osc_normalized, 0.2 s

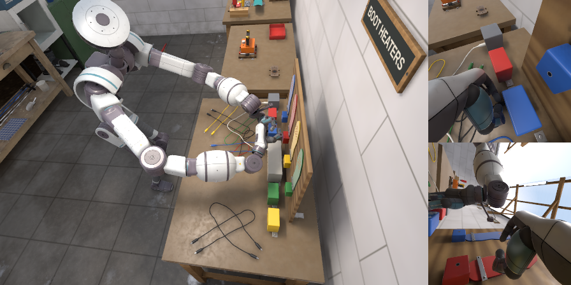R 977 -237 250, 82 57 -7, -44 70 56, 10, tips 24 37 133, 26 80 135, 9 54 92. L 918 -88 33, 29 -39 -87, 2 -91 42, 0, tips 23 -44 134, 27 -71 137, 9 -56 79. Base. Camera 864 -1038 1127, -17 60 -78, 98 13 -11

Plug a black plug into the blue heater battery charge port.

[-0.033, 0.002, -0.003, 0.000, 0.001, 0.007, 0.83, 0.000, 0.000, 0.000, 0.000, 0.000, 0.000, 0.000, 0.000, 0.000, -0.014, 0.044, 0.104, -0.008, -0.013, -0.014, 0.97, -0.002, 0.020, 0.000, -0.004, -0.021, 0.000, 0.000, 0.003, 0.007, 0.000, 0.000, 0.000]
